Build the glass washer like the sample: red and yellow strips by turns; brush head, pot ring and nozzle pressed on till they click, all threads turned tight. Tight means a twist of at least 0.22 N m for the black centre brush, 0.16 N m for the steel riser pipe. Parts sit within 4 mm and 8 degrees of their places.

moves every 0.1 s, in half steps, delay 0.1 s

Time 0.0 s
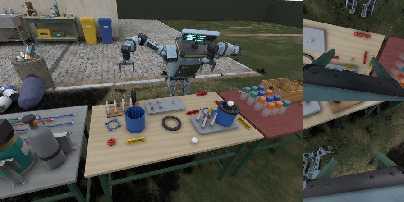C536 R447651568500600500402500480110e477591638 L632637552500600501598500521110e702593583

hold
R500494500 L500494500e500506496
R500480500e492496507 L500480500e498512489
R500464500498500501500e487490510 L500462500497500499500e496504489
R500452500497500499500e489478509 L498448501e493492492
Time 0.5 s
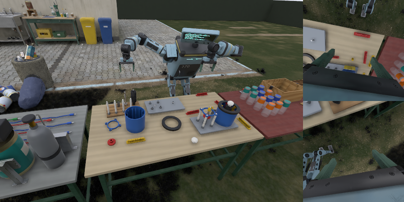C536 R447648568500600500402499480110e477590639 L632634552500600501598500521110e701594582

R500448500e491472505 L499444503e491482496
R498450501e490472503 L501450502e493476500
R500458500e490472503 L502458499e495474503
R500462500e490470503 L500462500e493472504
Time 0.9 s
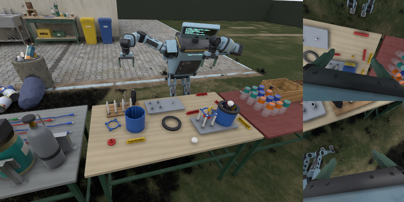C536 R447637568500600499402500480110e475585640 L632622553500600500598500521110e700591582

R500462500e490470503 L500464500e494474506
R500468500e489472502 L499470498e492478507
R502480499503500501500e488476500 L501484497e494486506
R502498499 L501502497503500501500e496504500
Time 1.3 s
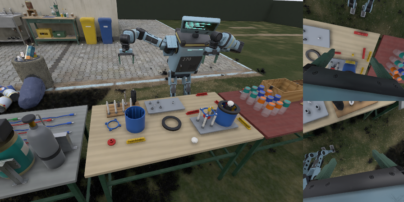C536 R447629568500600499402500480110e472578641 L632615553500600500598500521110e698585583

hold
hold
hold
R498496501
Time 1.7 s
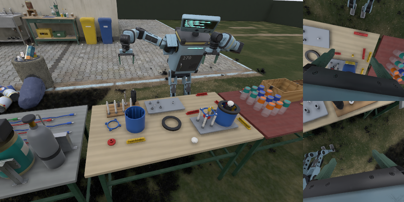C536 R447630567500600500402500480110e471577641 L632616552500600501598500521110e698586583

hold
B500499500
B500497500
B501495500
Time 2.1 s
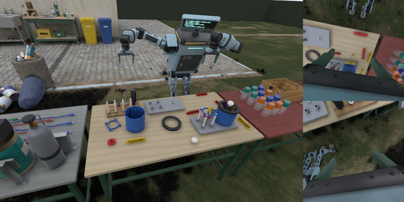C536 R447629567500600500402500480110e471577641 L632616552500600501598500521110e698586583

B501493500
B501491500
B501489500
B502487500
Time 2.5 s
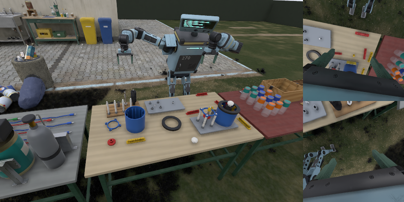C536 R444629566500600500402500480110e468577640 L628616551500600501598500521110e695586582

B502486501
B502484501
B502483500
B503481500
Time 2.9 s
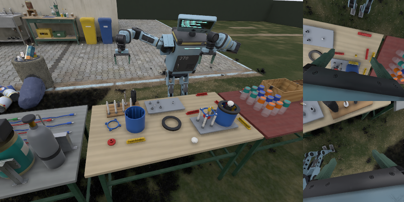C536 R438629564500600500402499480110e463577637 L622615549500600501598500521110e689586580

B503479500
B503477501
B503476501
B503474501
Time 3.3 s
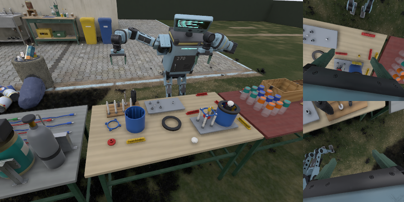C536 R429629560500600500402500480110e454577634 L613615546500600501598500522110e680586577

B503473500
B503472500
B504470501
B504469501
